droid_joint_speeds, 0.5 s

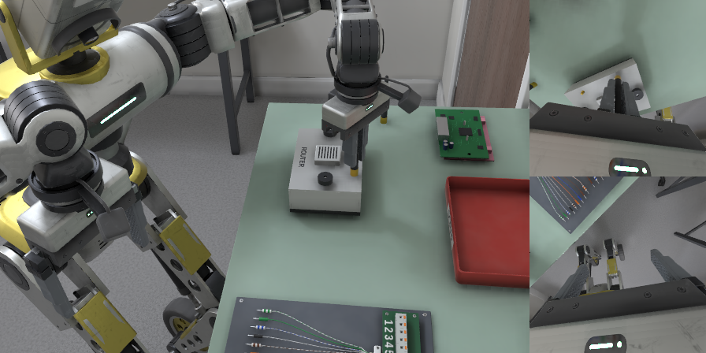R joints 131 60 -95 124 -56 103 -113, 301 -221 213, 0 0 -100, 0 -100 0, 110. L joints 102 56 -90 114 -80 96 -132, 393 223 100, 0 0 -100, -19 -98 0, 12. Torso joints 282. Base. Camera 733 -459 725, -46 60 -66, 82 56 -7

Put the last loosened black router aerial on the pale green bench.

[0.00, 0.00, 0.00, 0.00, 0.00, 0.00, 0.00, 0.00, 0.05, 0.00, -0.06, 0.01, 0.01, -0.03, 2.02, 0.93, 0.002, 0.000, 0.000, 0.000]
